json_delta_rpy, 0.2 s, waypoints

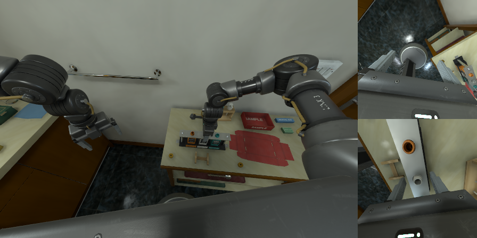R 462 -207 940, 0 0 -100, 98 -22 0, 62. L 401 260 1103, 0 0 -100, 47 -88 0, 110. Camera 125 -10 1540, 61 -8 -79, -13 -99 0

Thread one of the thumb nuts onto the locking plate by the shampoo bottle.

{"right": {"position": {"x": -0.7, "y": 1.1, "z": 8.8}, "rotation": {"roll": 0.0, "pitch": -0.1, "yaw": 0.0}}, "left": {"position": {"x": -0.1, "y": 0.1, "z": 0.0}}}
